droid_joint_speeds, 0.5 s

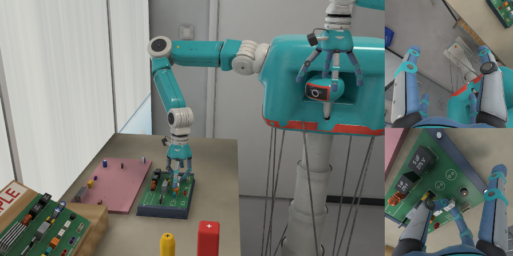R joints -32 91 -14 128 -122 50 125, 205 -479 900, 10 0 -99, -9 100 -1, 6, tips 0 -9 123, 92 0 113, 0 11 123, -89 0 115. L joints 118 22 -69 81 -63 98 -2, 349 -56 1304, 0 0 -100, 0 -100 0, 126, tips 0 73 123, 73 0 123, 0 -73 123, -73 0 123. Torso joints 572. Base. Camera 1305 -225 1512, -92 -17 -35, -19 98 2

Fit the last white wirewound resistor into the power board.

[0.01, -0.03, -0.02, -0.02, -0.01, 0.00, -0.02, 1.00, 0.000, 0.000, 0.000, 0.000, 0.000, 0.000, 0.000, 0.000, 0.000, 0.000, 0.000, 0.000, 0.00, 0.00, 0.00, 0.00, 0.00, 0.00, 0.00, 0.00, 0.000, 0.000, 0.000, 0.000, 0.000, 0.000, 0.000, 0.000, 0.000, 0.000, 0.000, 0.000, 0.000, 0.000, 0.000, 0.000]
